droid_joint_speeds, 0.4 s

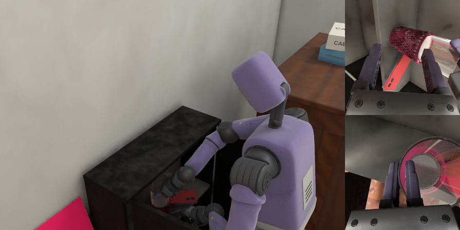R joints 81 -3 -116 66 27 -47 -94, 472 91 600, 63 22 -74, 39 -92 5, 8. L joints 3 26 -43 108 -37 -59 -28, 347 119 563, 77 12 -62, 63 -9 77, 51. Torso joints 171. Camera -188 870 1584, 51 -69 -52, -80 -59 -1

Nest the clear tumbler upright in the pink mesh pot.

[-0.16, -0.15, -0.04, -0.43, 0.09, 0.22, -0.15, 1.00, 0.00, 0.00, 0.00, 0.00, 0.00, 0.00, 0.00, 0.25, 0.000]
